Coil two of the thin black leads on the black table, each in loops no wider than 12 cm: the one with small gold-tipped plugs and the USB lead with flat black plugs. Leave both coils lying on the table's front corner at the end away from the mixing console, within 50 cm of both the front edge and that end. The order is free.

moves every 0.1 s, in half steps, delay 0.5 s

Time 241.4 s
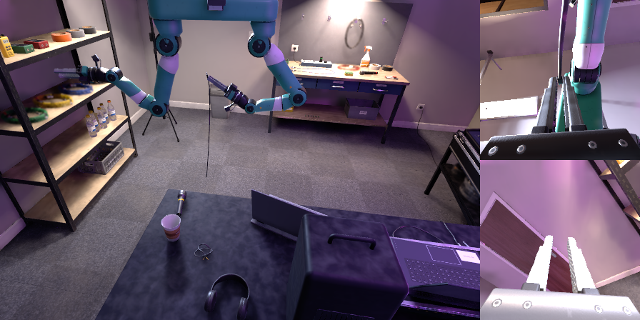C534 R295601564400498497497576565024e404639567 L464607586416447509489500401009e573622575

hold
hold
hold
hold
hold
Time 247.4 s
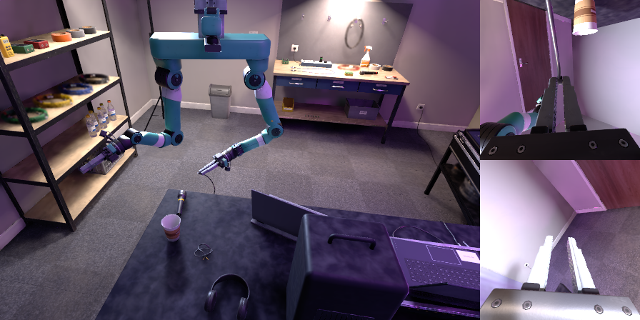C534 R353672470444523421457573552024e421679566 L458721535430523432570502429009e551673583

R633562476514464497500 L537596452525462488500
R631570485517464497500 L538592454525462488500
R630576492519464497500 L542586456526462490500
R624576500520466498500 L541578459525462491500
R589556503515474498500 L530554472518474495500
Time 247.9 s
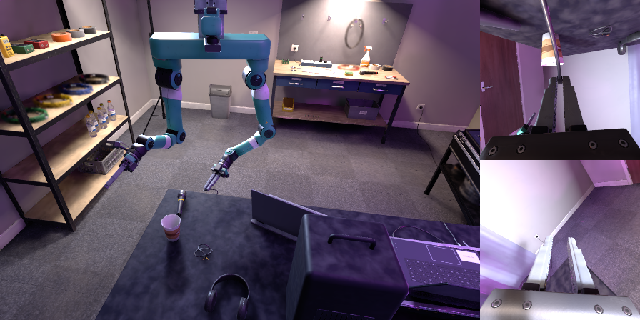C534 R378680460463529412448572546024e423679569 L466736524453538420586501449009e542676584

L516528484510486497500
hold
hold
hold
hold
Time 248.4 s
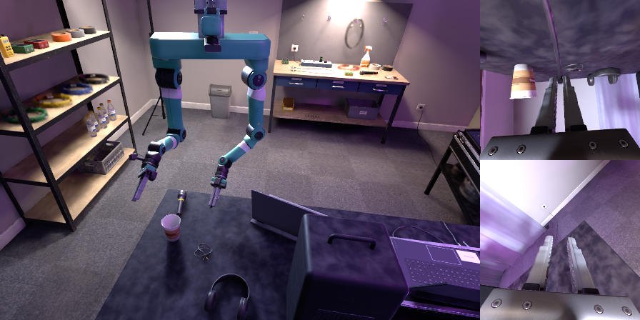C534 R407696457488541410437567539024e423679573 L474757514481556420597501477009e524679581

hold
hold
hold
R541526507506490499500 L510522481502494499500
R581552514512478500500 L520544462503488498500
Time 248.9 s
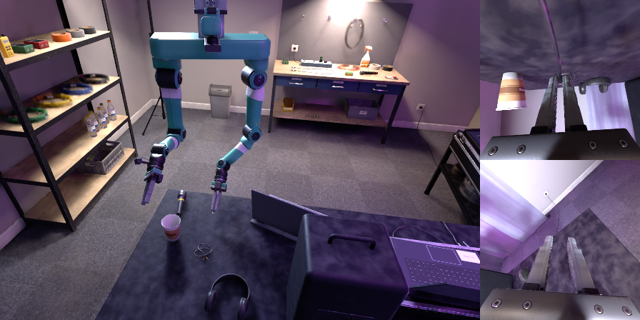C534 R411698457492544410436567538024e423679573 L476759512484559421598500481009e523679581

R612572525517468502500 L526560451505488497500
R620578534520464503500 L527562458508494498500
R620580543522462502500 L522552474511498499500
R619580553522462502500 L517540489511500499500
R615580560521462504500
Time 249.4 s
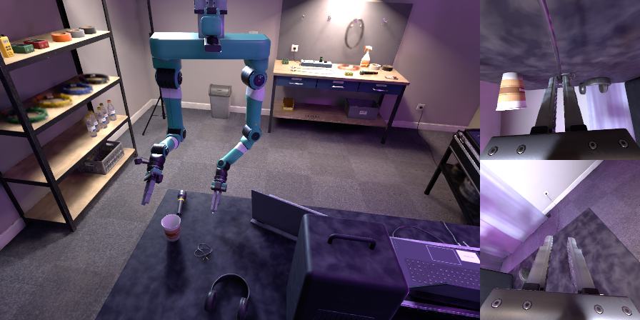C534 R414700458495545411435566538024e423679574 L477760511486559421598500482009e520679579

R611580569521462504500
R606580576521462504500 L503504501
R599578584521460504500
R594576592520460507500
R587576598521460509500
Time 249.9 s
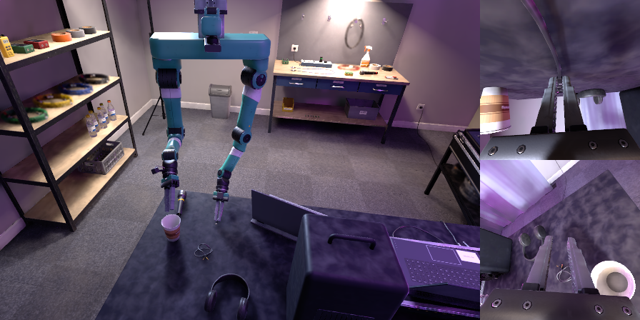C534 R438716466515557419425560529024e421679577 L481771504489563423599500486009e507677569

R579578601521460509500
R571582595524462510500
R564588579527470512500
R557594558529476516500
R551596531534486520500
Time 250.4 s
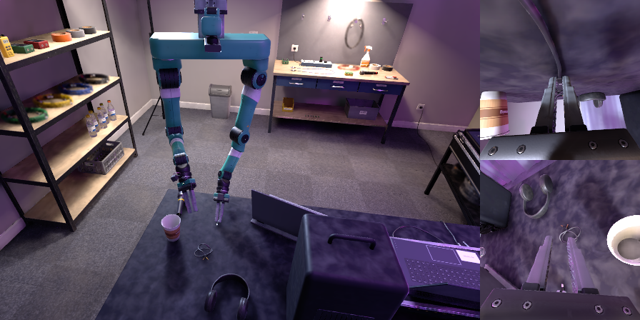C534 R459732482531569435417553516024e418678579 L481772504490564424599500486009e507677568

R547592511536492524500
R542576502533498527500
R534558499529500527500
R523536501521500521500
R514522501515500515500
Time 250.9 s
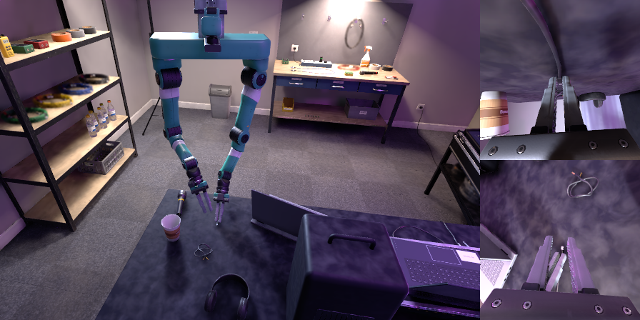C534 R472749498537580454411545505024e418679575 L481772504490564424599500486009e507677568

R507520501514500513500
R503526501518500515500
R503534498519500517500
R502540499519500517500
R500536500513500511500
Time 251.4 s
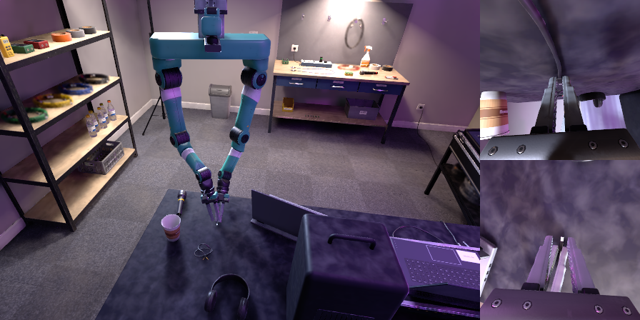C534 R480764500522594474404526511024e433677556 L482772504490564424599500486009e507677568

R498526501
hold
R498506501
hold
R500500500500500500476
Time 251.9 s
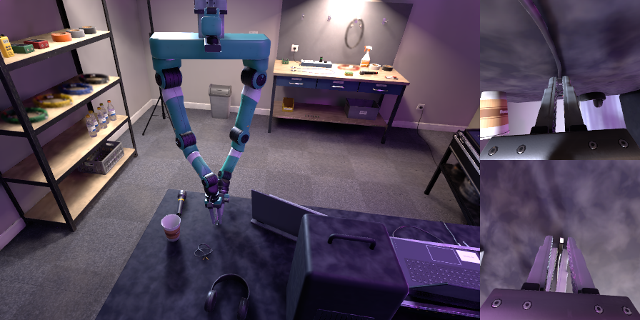C534 R481770499513598485402515513024e441673546 L481772504490564424599500486009e507677568

hold
hold
hold
hold
hold
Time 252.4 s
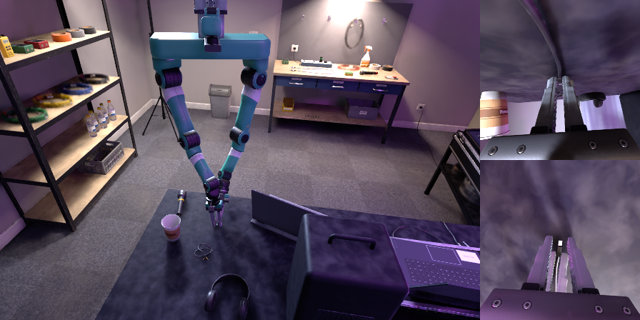C534 R481773500510599488402512513024e446670540 L481772504490564424599500486009e507677568

R502498499 L503504510511500499517
R500496500498502501500 L506506524518500499500
R502494499494504501500 L510510547518498499500
R500496500489506501500 L511508565
R498500501487506501500 L512508576504498500500
